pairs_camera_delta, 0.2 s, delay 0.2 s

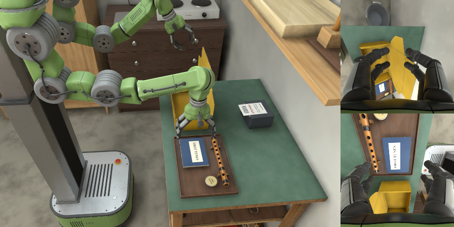R 98 71 1013, 0 73 69, -100 6 -6, 118, tips 18 -67 147, 18 67 147, -18 67 147, -18 -67 147. L 77 -341 1258, 50 60 62, 86 -41 -30, 34, tips 18 25 147, 18 -25 147, -18 -25 147, -18 25 146. Base. Camera 894, 0 -73 -68

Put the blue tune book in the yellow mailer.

R: position x=+0 y=+12 z=+11 thumb thumb_x=+0 thumb_y=+1 thumb_z=+0 index index_x=+0 index_y=+0 index_z=+0 middle middle_x=+0 middle_y=+0 middle_z=+0 ring ring_x=+0 ring_y=+0 ring_z=+0 | L: position x=+0 y=+11 z=+11 grip=+1 thumb thumb_x=+0 thumb_y=+0 thumb_z=+0 index index_x=+0 index_y=+0 index_z=+0 middle middle_x=+0 middle_y=+0 middle_z=+0 ring ring_x=+0 ring_y=+0 ring_z=+0 | base forward=+0 left=+0 turn_left=+0.0
